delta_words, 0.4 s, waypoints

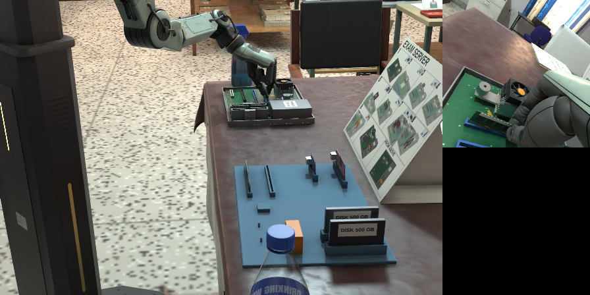R 128 582 1790, 14 99 0, 97 -13 -22, 0, tips 19 49 147, 23 63 150, 8 54 76, -14 51 67. Base. Camera 1398, -1 40 92, 100 2 0

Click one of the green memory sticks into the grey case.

R left 1 down 14 away 1 tipaway 0t505535482i507464479m500499501r500499501 B500500500
